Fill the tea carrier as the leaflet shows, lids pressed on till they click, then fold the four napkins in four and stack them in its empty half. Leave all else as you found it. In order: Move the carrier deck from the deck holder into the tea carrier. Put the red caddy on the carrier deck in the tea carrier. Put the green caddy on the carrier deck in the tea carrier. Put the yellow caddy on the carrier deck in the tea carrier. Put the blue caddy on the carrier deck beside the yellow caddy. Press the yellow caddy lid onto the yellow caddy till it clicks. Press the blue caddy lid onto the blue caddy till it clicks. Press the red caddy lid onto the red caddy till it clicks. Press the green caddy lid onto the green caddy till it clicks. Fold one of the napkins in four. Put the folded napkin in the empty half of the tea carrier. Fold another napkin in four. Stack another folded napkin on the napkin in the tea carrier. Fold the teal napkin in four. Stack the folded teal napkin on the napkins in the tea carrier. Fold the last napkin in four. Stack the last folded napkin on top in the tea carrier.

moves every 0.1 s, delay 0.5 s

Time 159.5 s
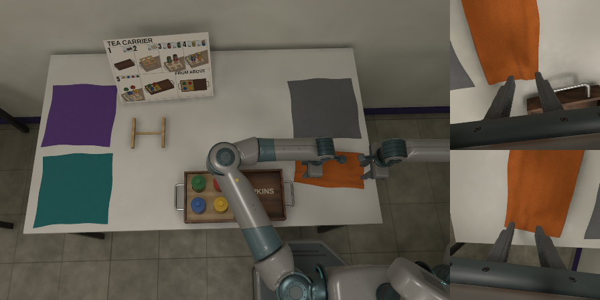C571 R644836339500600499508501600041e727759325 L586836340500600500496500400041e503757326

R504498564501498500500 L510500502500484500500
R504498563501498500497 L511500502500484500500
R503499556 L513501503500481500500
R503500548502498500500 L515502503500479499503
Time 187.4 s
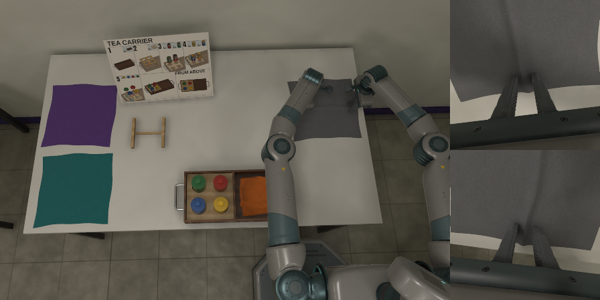C571 R648854418500600500497500600028e681776340 L588854415500600500503500400028e550777339

hold
hold
hold
R500501497500500500495 L499501498500500500494
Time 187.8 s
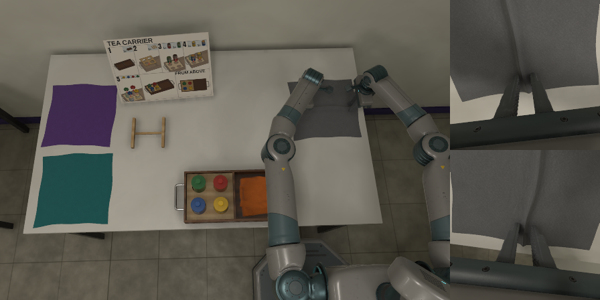C571 R648854418500600500497500600022e681776340 L588854415500600500503500400022e550777339

hold
hold
hold
R500501498
hold
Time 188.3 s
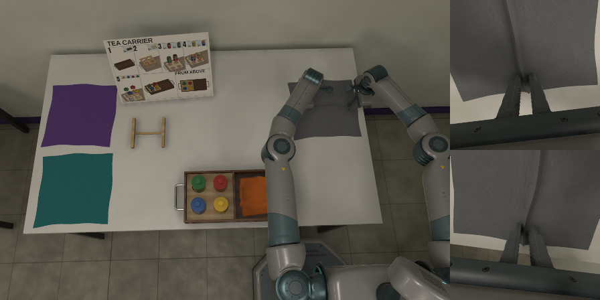C571 R648854418500600500497500600012e681776340 L588854415500600500503500400011e550777339

R500501498500500500496 L499501498500500500497
L499501498500500500497
L500501498500500500497
hold
R500501498500500500495
hold
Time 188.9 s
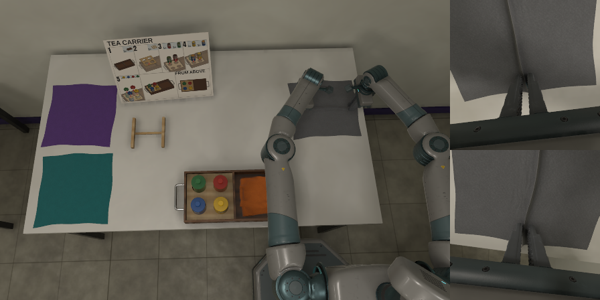C571 R648854418500600500497500600012e682776340 L588854415500600500503500400011e550777339

hold
hold
hold
hold
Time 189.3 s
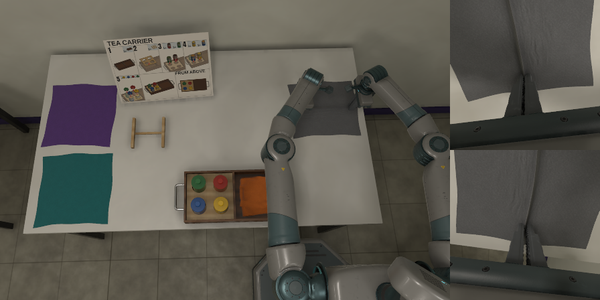C571 R648854418500600500497500600006e682776340 L588854415500600500503500400002e550777339

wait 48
R500493497 L499492498
R500484497 L499483498
R500473497 L499472497
R500466496 L500466496
R500462495 L500463495
R500462495 L500462495
R500462495 L500462495
R500460495 L500461495e502478498
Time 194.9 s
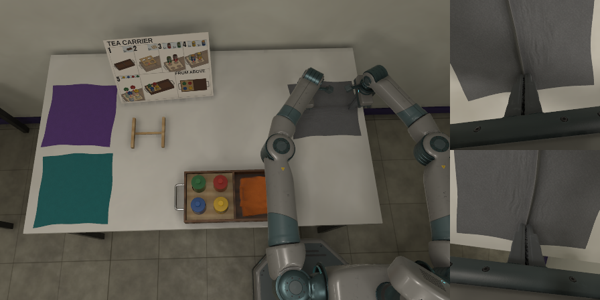C571 R648853418500600500497500600002e682775340 L588853416500600500503500400002e549776339

R500459494 L500459494
R501458494e496478499 L500458494
R501459493e495477499 L499458493
R501459494 L499458494
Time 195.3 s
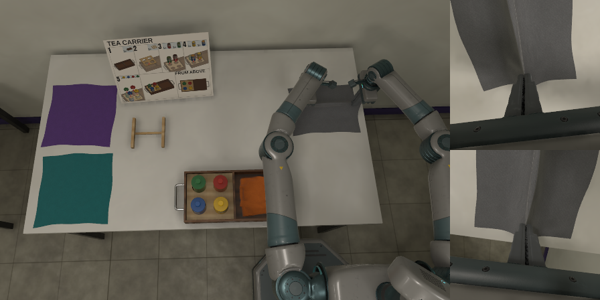C571 R648842417500600500497500600002e685769340 L588842415500600500503500400002e547770339

R500461494 L499461494
R500465494 L500466495
R500476495 L500477495
R500487496 L500487497
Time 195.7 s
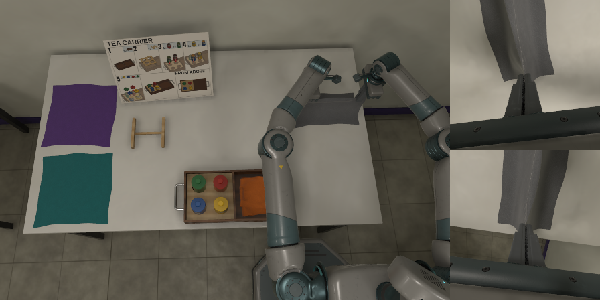C571 R648829416500600500497500600002e686762339 L588829414500600500503500400002e546762339

hold
hold
hold
hold
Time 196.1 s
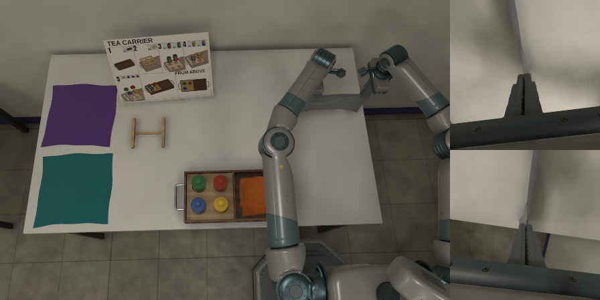C571 R648817415500600500497500600002e687755338 L588817412500600500503500400002e545755338

hold
hold
L499499497
L498499497
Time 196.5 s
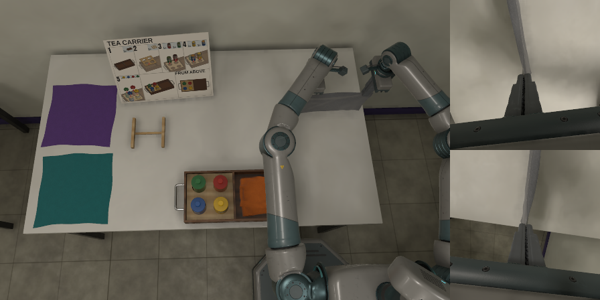C571 R648814415500600500497500600002e686753338 L588814412500600500503500400002e546754338

hold
hold
hold
hold
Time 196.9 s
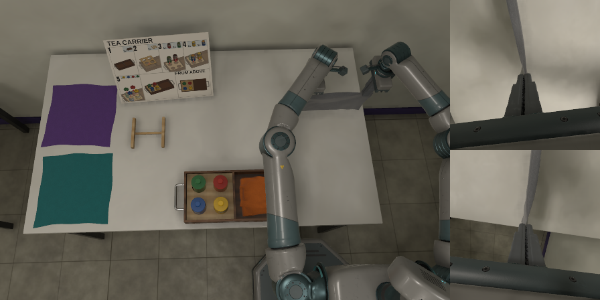C571 R648814414500600500497500600002e687753338 L588814412500600500503500400002e546754338

hold
hold
hold
hold
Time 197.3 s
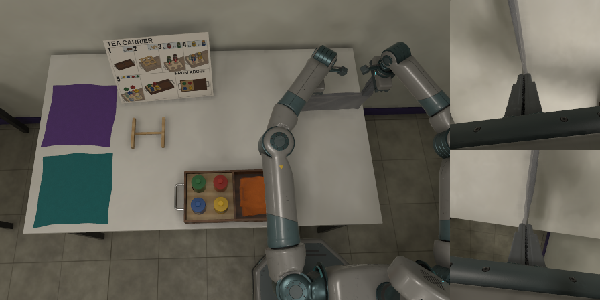C571 R648814414500600500497500600002e687753338 L588814412500600500503500400002e545754338

hold
hold
hold
hold
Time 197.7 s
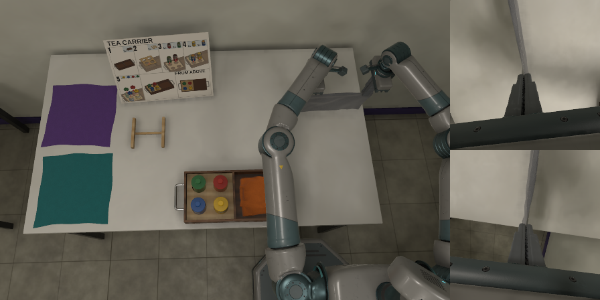C571 R648814414500600500497500600002e687753338 L588814412500600500503500400002e545754338

R501502491 L500502491
R501505484 L500505483
R501508476501500500500 L500509476501500500500
R501510473502500500500 L501510472503500500500e468502496
R501511471504500500500 L501511471504500500500
R501512470505500500500e536502491 L501512470505500500500
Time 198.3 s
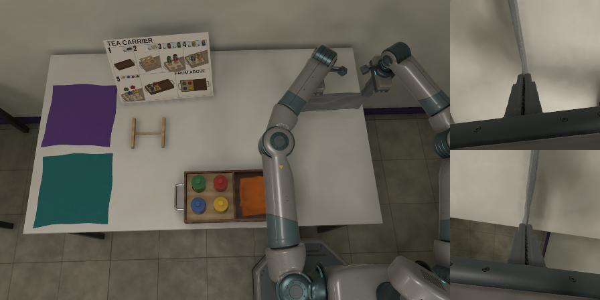C571 R648814414500600500497500600002e687753338 L588814412500600500503500400002e545754338

R501512470506499501500e536502490 L501513470506500500500
R501512470506500501500e532500490 L501513470506500500500
R501513471507500501500e530502490 L500513471507500500500
R501514472508500500500e528504490 L501513471508500500500
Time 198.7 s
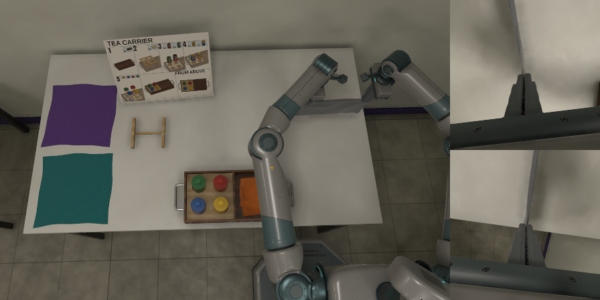C571 R648817408500600502497498600002e695754336 L588817405500600502503502400002e536754337

R501515473509500500500 L500515473509500500500
R501517474509500500500 L500516474509500500500
R501518475510500501500 L500518476510500500500
R501519476511500501500 L501519477511500500500
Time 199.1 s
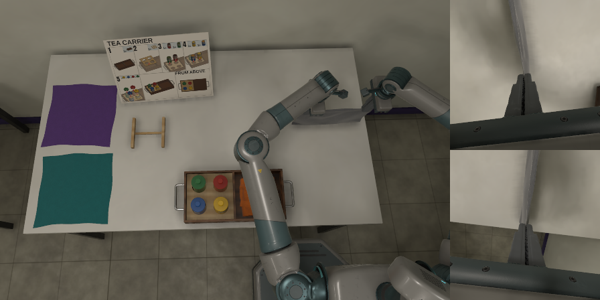C571 R649821399500600509497491600002e708754333 L588821396499600509503509400002e525754334

R501519477512500501500 L500519477512500501500
R501519478512500500500 L501519477512501501500
R501519478512500500500 L500518478512501501500
R501519478511500500500 L500519478511500500500e491508497
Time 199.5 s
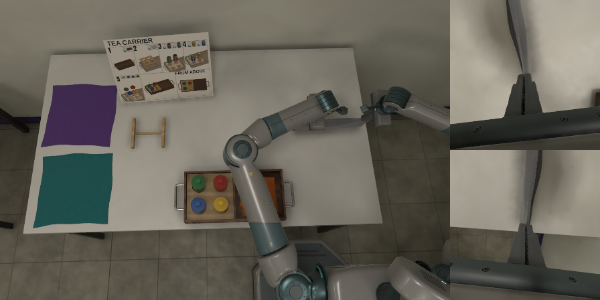C571 R649826391500598519497481598002e717755329 L588826388499598519503519402002e516755332

R500518479511500501500 L501518479511500500500
R501517480510500501500 L501517480510500500500
R500516482510500501500 L501516482509500500500
R500515483509500500500 L500516483509500500500
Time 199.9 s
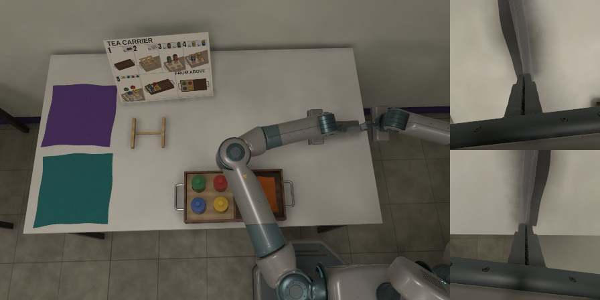C571 R649832384499595532497468595002e725758326 L588832381499595532503532405002e511758330

R500515484509500500500 L500515484509500500500
R500514484509500500500 L500514484508500500500
R500514484509500500500e503515499 L500514484508500501500
R501514484508500500500e503515499 L500514484508500501500
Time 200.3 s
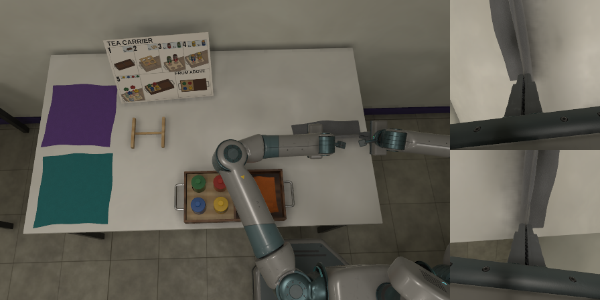C571 R649838378498590543498457590002e730762324 L589838375499590543503543410002e508760329

R501515484508500500500e502515500 L501514484508500501500
R500514485508500500500 L500515484508500500500
R500514485508500500500 L500514484508500500500
R500513485508500500500 L500513485508500500500
